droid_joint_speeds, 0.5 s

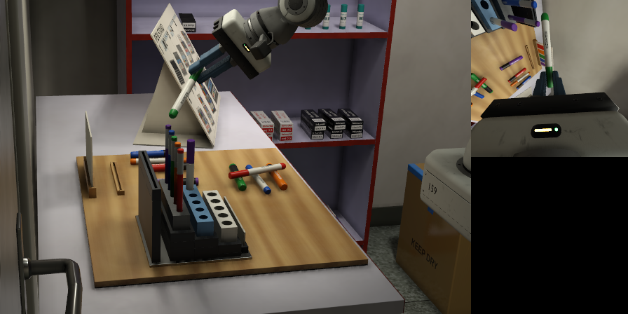R joints 20 13 131 24 -17 53, 568 -217 279, 70 -39 -60, 66 0 76, 13. Torso joints 554. Base. Camera 865 1089 630, -26 -90 -36, -97 26 4

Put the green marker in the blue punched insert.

[-0.10, -0.03, 0.12, -0.28, -0.30, -0.33, 1.00, 0.000, 0.000, 0.000, 0.000]
